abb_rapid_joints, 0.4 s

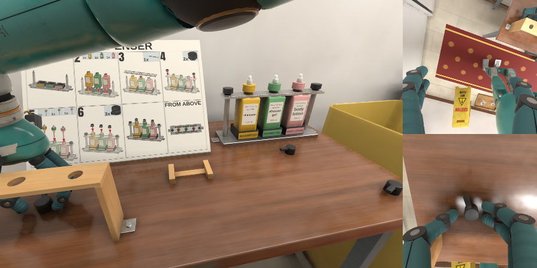R joints 90 1 -78 37 -97 78 -26, 518 100 21, 1 0 -100, -17 -99 0, 37, tips 0 -27 145, 12 26 147, -12 27 147. L joints 65 93 -21 111 -69 115 -47, 343 380 352, 0 0 -100, 0 -100 0, 126, tips 0 75 145, 12 -74 147, -12 -74 147. Torso joints 481. Base. Head -27 27. Camera 190 -42 265, 79 -40 -45, -45 -89 0
T_ROB_R: MoveAbsJ [90.2,0.6,-78.3,37.5,-96.5,78.0,-25.6], vmax, fine, tool0;
T_ROB_R: g_MoveTo 37.0;
T_ROB_R: Set_thumb [0.0,-27.5,145.3];
T_ROB_R: Set_index [11.5,26.3,146.7];
T_ROB_R: Set_middle [-11.5,26.8,147.1];
T_ROB_L: MoveAbsJ [64.7,92.9,-21.3,111.1,-68.7,115.4,-47.1], vmax, fine, tool0;
T_ROB_L: g_MoveTo 126.1;
T_ROB_L: Set_thumb [0.0,75.1,145.4];
T_ROB_L: Set_index [11.5,-74.1,146.5];
T_ROB_L: Set_middle [-11.5,-74.1,146.5];
Set_torso [480.7];
Set_base [0.0,0.0,0.0];
Set_head [-27.0,27.0];

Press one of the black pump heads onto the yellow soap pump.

T_ROB_R: MoveAbsJ [90.2,0.7,-78.2,37.6,-96.5,78.0,-25.6], vmax, fine, tool0;
T_ROB_R: g_MoveTo 25.0;
T_ROB_R: Set_thumb [0.0,-21.3,145.3];
T_ROB_R: Set_index [11.5,19.5,146.7];
T_ROB_R: Set_middle [-11.5,19.1,146.7];
